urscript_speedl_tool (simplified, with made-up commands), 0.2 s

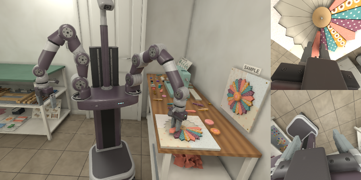R -547 448 797, 0 100 0, -96 0 29, 94. L 256 520 695, 0 100 1, 57 1 -82, 24. Base. Camera 576, 1 38 92, 100 -3 0

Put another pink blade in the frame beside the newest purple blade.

right: speedl(in_tool([0.002, 0.000, 0.001, 0.00, 0.00, 0.00]), a=5)
right: rq_move(0)
left: speedl(in_tool([-0.017, 0.003, 0.019, 0.00, 0.00, 0.03]), a=5)
left: rq_move(205)
set_base([0.000, 0.000, 0.00])
